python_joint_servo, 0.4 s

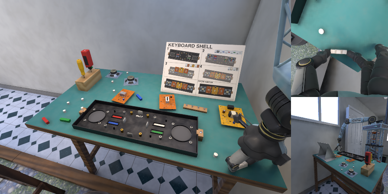R joints 54 82 -2 78 17 21 -26, 468 -564 29, 5 4 -100, 72 -70 1, 49, tips 0 -40 176, 30 110 168, 0 33 178, -30 110 168. Torso joints 911. Base. Camera 87 -413 523, 69 41 -60, 48 -88 -4
arm.servo_j([0.942, 1.439, -0.042, 1.356, 0.304, 0.367, -0.461])
arm.gripper.move(0.049)
arm.move_thumb(0.000, -0.040, 0.176)
arm.move_index(0.030, 0.110, 0.168)
arm.move_middle(0.000, 0.033, 0.178)
arm.move_ring(-0.030, 0.110, 0.168)
torso.move(0.911)
base.move(0.000, 0.000, 0.000)

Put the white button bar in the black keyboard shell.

arm.servo_j([0.690, 1.458, -0.262, 1.384, 0.320, 0.319, -0.259])
arm.gripper.move(0.035)
arm.move_thumb(0.000, -0.037, 0.175)
arm.move_middle(0.000, 0.028, 0.177)
